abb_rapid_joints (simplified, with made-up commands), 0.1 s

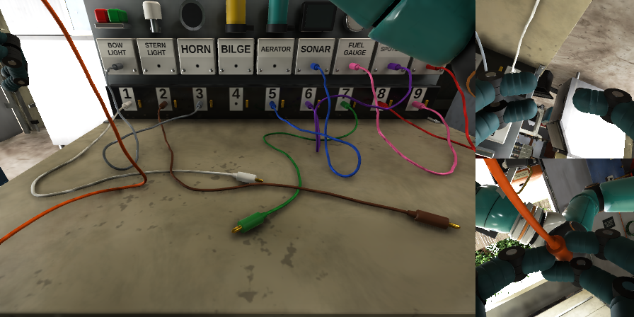R joints 84 15 -34 88 104 -65 -114, 401 222 277, -38 89 -25, -90 -30 31, 0, tips 0 -9 129, 12 14 132, -12 -3 129. L joints 32 80 -6 131 50 -73 -15, 511 337 131, 67 0 -74, -27 93 -24, 26, tips 0 22 129, 12 -21 131, -12 -21 131. Torso joints 414. Base. Head 0 29. Camera 191 0 191, 88 0 -48, 0 -100 0
T_ROB_R: MoveAbsJ [83.7,15.4,-33.5,88.4,104.3,-64.9,-114.0], v10, fine, tool0;
T_ROB_R: g_MoveTo 0.0;
T_ROB_R: Set_thumb [0.0,-8.5,129.0];
T_ROB_R: Set_index [11.5,14.2,131.7];
T_ROB_R: Set_middle [-11.5,-3.1,128.7];
T_ROB_L: MoveAbsJ [31.8,79.8,-5.6,131.5,49.8,-73.1,-15.0], v10, fine, tool0;
T_ROB_L: g_MoveTo 25.9;
T_ROB_L: Set_thumb [0.0,22.1,129.2];
T_ROB_L: Set_index [11.5,-20.9,130.9];
T_ROB_L: Set_middle [-11.5,-20.8,130.6];
Set_torso [413.9];
Set_base [0.0,0.0,0.0];
Set_head [-0.1,28.6];

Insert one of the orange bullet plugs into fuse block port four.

T_ROB_R: MoveAbsJ [81.9,14.8,-29.4,92.1,104.2,-59.6,-110.2], v300, fine, tool0;
T_ROB_R: Set_thumb [0.0,-1.5,124.0];
T_ROB_R: Set_index [11.5,4.2,126.8];
T_ROB_R: Set_middle [-11.5,-6.8,126.0];
T_ROB_L: g_MoveTo 26.0;
T_ROB_L: Set_thumb [0.0,22.4,129.4];
T_ROB_L: Set_index [11.5,-20.8,131.0];
T_ROB_L: Set_middle [-11.5,-20.8,130.9];
Set_base [0.0,-0.2,0.0];
